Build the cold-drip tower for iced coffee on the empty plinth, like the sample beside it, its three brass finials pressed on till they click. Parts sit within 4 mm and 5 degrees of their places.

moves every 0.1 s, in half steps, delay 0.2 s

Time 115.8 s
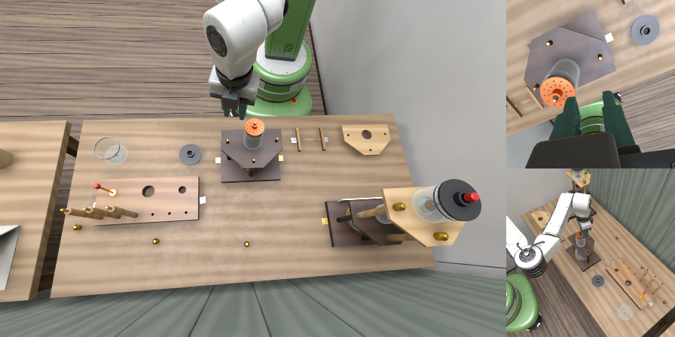C571 R493626327500600500402500520028e457568405

B502446500
B502444500
B502442500
B502441500
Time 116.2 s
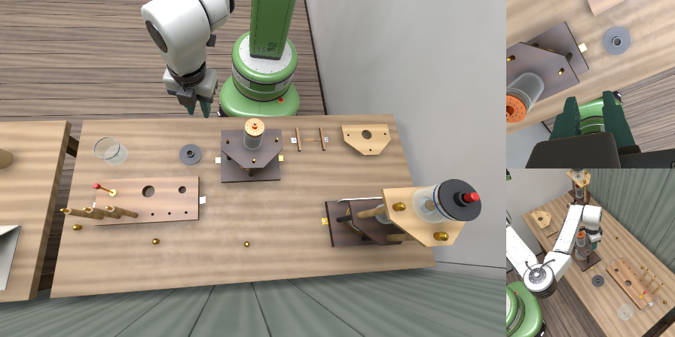C571 R471626328500600500402500520028e435568405

B503442501
B503444501
B502446500
B502449500
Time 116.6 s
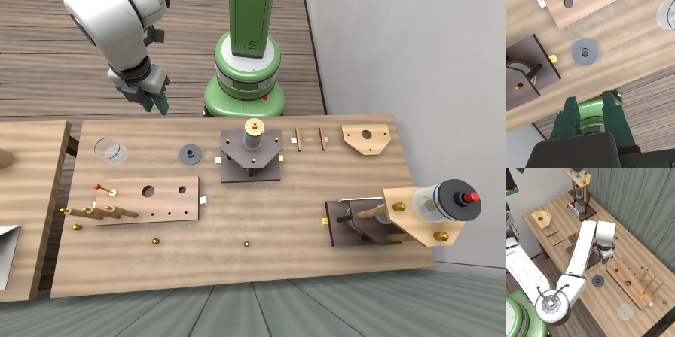C571 R445626329500600500402500519028e409568406

B502454500
B501459500
B501465500
B501472500
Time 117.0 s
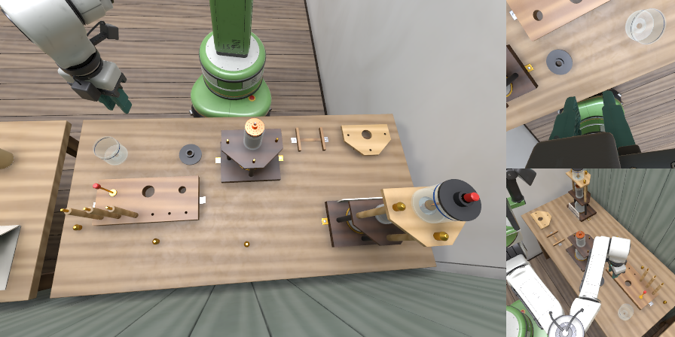C571 R423626330500600500402500520028e387568407

B501479500
B501486500
hold
hold
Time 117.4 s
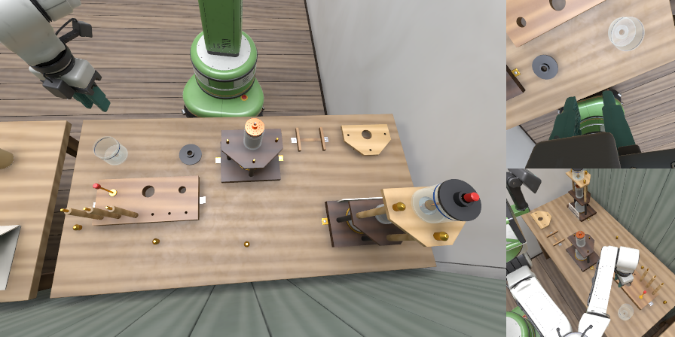C571 R412626330500600500402500519028e374568407

hold
hold
R501508483500498500508
R503516460500494500500
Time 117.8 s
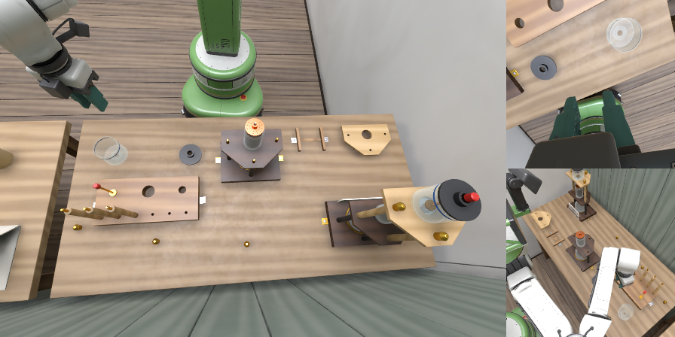C571 R411626330500600500402500519028e373568407

R503528434500492500500
R502534418500490500500
R503538410500488500500e524518415
R504540407498488501500e528520418
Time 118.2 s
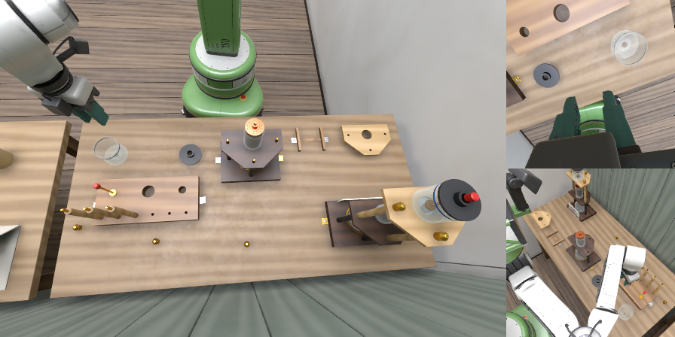C571 R412631320500600500401500515033e374570400

R503538405498488501500e532520420
R503538405498488501500e538522418
R503540405498488501500e542520421
R504540407498488501500e548518419
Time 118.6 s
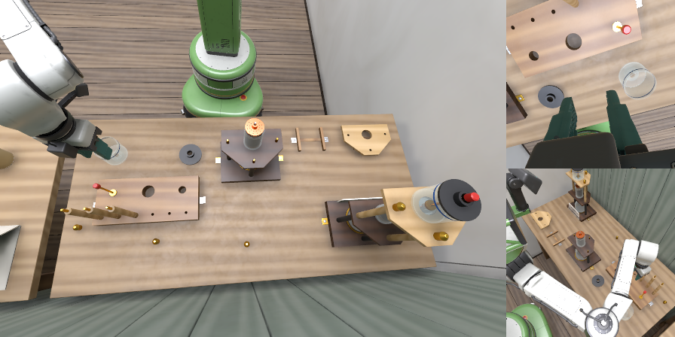C571 R412640298500600500400500506036e382576378

R502538408498488501500e551520424
R503536412498488501500e555518426
R501530428498490501500
R501520450498494501500
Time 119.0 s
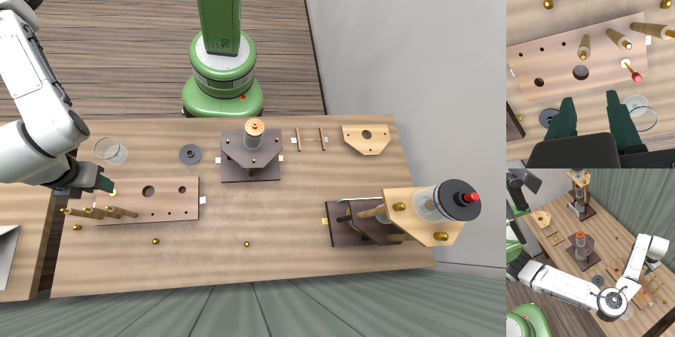C571 R413647281500600500400500498036e389579366

R500510474
hold
hold
hold
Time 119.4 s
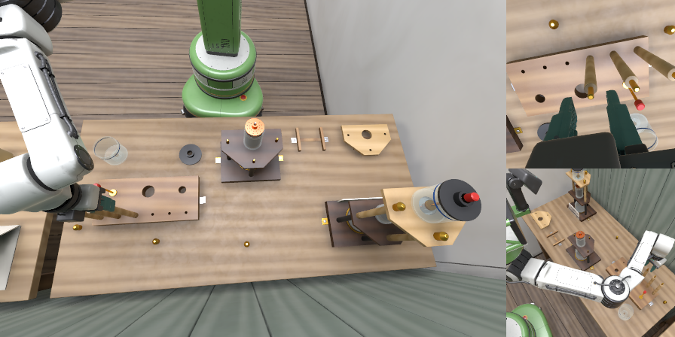C571 R413651272500600500400500494036e398581356

R500516500500498500500
R499538498
R502560499
R500566500500500500464e512530497
R500558500
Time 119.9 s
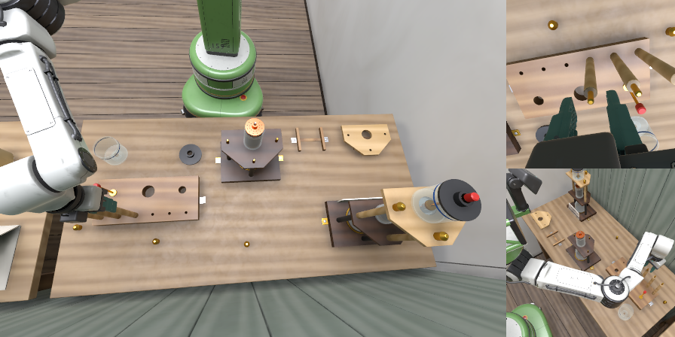C571 R413655272500600500400500493036e398584356

R500542500
R501522502
hold
hold
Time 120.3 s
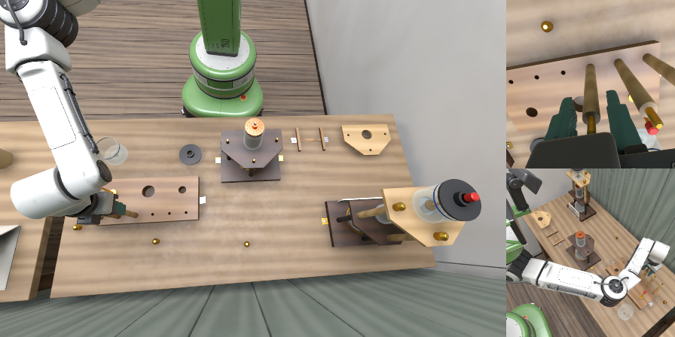C571 R413667272500600500400500493033e401589355

hold
hold
R500476500
R503452498
